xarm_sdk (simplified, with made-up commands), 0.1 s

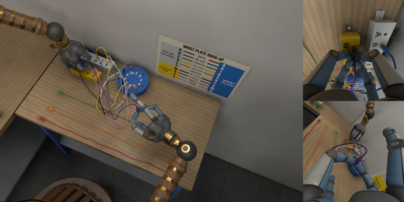R 595 -81 190, 12 98 -17, 99 -13 0, 7, tips 0 -8 162, 115 0 177, -1 18 162, -116 0 177. L 676 345 70, 17 -17 -97, 53 85 -6, 12, tips 0 17 178, 15 0 176, -1 -15 177, -17 0 177. Base. Camera 214 -379 1243, 39 23 -89, 59 -81 5
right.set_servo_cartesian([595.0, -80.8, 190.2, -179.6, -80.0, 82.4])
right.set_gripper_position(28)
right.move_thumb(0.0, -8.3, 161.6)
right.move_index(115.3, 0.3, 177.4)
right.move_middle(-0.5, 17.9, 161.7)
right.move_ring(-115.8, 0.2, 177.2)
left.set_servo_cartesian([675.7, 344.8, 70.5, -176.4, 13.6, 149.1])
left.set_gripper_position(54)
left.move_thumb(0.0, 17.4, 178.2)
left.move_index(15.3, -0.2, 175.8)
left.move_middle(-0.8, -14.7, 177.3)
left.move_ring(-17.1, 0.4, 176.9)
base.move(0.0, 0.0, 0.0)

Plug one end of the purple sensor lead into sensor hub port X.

right.set_servo_cartesian([595.0, -80.8, 190.1, -179.7, -80.0, 82.5])
right.set_gripper_position(0)
right.move_thumb(0.0, -1.2, 156.4)
right.move_index(115.1, 0.3, 177.5)
right.move_middle(0.3, 4.8, 152.3)
right.move_ring(-115.8, 0.2, 177.3)
left.set_servo_cartesian([675.4, 344.3, 71.3, -176.3, 13.7, 149.1])
left.set_gripper_position(116)
left.move_thumb(0.0, 22.7, 179.2)
left.move_index(24.3, -0.2, 179.8)
left.move_middle(0.2, -23.7, 179.3)
left.move_ring(-23.1, 0.3, 179.9)
base.move(-0.1, 0.0, 0.0)
